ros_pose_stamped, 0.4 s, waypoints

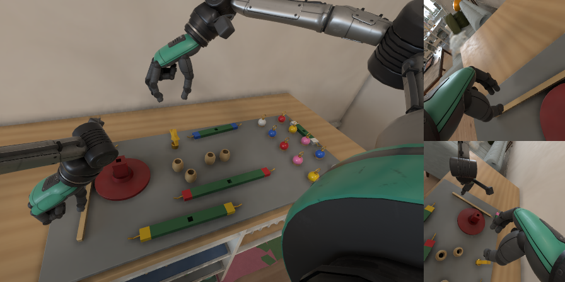R 519 -280 279, 0 0 -100, 45 89 0, 43, tips 14 18 125, 24 76 125, 6 76 126, -10 40 66, -21 39 60. L 499 10 75, 0 1 -100, -39 -92 -1, 26, tips 14 -26 125, 23 -67 126, 7 -67 125, -10 -40 66, -22 -39 60. Base. Head -40 34. Camera 134 -56 519, 54 -53 -65, -64 -77 10
right_pose: {position: {x: 0.5187, y: -0.2796, z: 0.2793}, orientation: {x: -0.232, y: -0.973, z: -0.002, w: 0.002}}
right_gripper: {position: 0.0430}
right_thumb: {thumb_x: 0.0145, thumb_y: 0.0179, thumb_z: 0.1248}
right_index: {index_x: 0.0236, index_y: 0.0759, index_z: 0.1253}
right_middle: {middle_x: 0.0060, middle_y: 0.0759, middle_z: 0.1256}
right_ring: {ring_x: -0.0096, ring_y: 0.0402, ring_z: 0.0663}
right_little: {little_x: -0.0213, little_y: 0.0391, little_z: 0.0598}
left_pose: {position: {x: 0.4989, y: 0.0098, z: 0.0753}, orientation: {x: -0.980, y: 0.200, z: 0.001, w: 0.004}}
left_gripper: {position: 0.0263}
left_thumb: {thumb_x: 0.0145, thumb_y: -0.0261, thumb_z: 0.1246}
left_index: {index_x: 0.0234, index_y: -0.0674, index_z: 0.1257}
left_middle: {middle_x: 0.0065, middle_y: -0.0675, middle_z: 0.1250}
left_ring: {ring_x: -0.0098, ring_y: -0.0404, ring_z: 0.0661}
left_little: {little_x: -0.0215, little_y: -0.0391, little_z: 0.0598}
base: {forward: 0.0000, left: 0.0000, turn_left: 0.000}
head: {pan: -0.698, tilt: 0.599}

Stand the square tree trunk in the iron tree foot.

right_pose: {position: {x: 0.5191, y: -0.2802, z: 0.2790}, orientation: {x: -0.232, y: -0.973, z: -0.002, w: 0.002}}
right_gripper: {position: 0.0432}
right_thumb: {thumb_x: 0.0146, thumb_y: 0.0176, thumb_z: 0.1248}
right_index: {index_x: 0.0235, index_y: 0.0760, index_z: 0.1254}
right_middle: {middle_x: 0.0060, middle_y: 0.0761, middle_z: 0.1256}
right_little: {little_x: -0.0211, little_y: 0.0391, little_z: 0.0599}
left_pose: {position: {x: 0.5373, y: -0.0173, z: 0.0746}, orientation: {x: -0.981, y: 0.196, z: 0.001, w: 0.004}}
left_gripper: {position: 0.0268}
left_thumb: {thumb_x: 0.0146, thumb_y: -0.0258, thumb_z: 0.1246}
left_index: {index_x: 0.0235, index_y: -0.0676, index_z: 0.1257}
left_middle: {middle_x: 0.0065, middle_y: -0.0676, middle_z: 0.1251}
left_ring: {ring_x: -0.0099, ring_y: -0.0404, ring_z: 0.0662}
left_little: {little_x: -0.0213, little_y: -0.0391, little_z: 0.0599}
base: {forward: 0.0001, left: -0.0001, turn_left: 0.000}
head: {pan: -0.698, tilt: 0.598}
